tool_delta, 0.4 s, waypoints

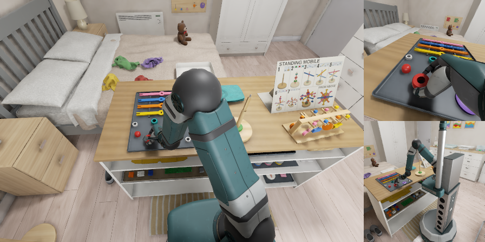R -169 707 475, -57 82 3, 4 -1 100, 28, tips 15 16 124, 15 75 126, 6 44 67. Base. Head -5 50. Camera 1520, 0 77 64, 100 0 0

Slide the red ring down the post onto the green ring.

R487515411492500511485t500509499i501491499m500500497 B500500500
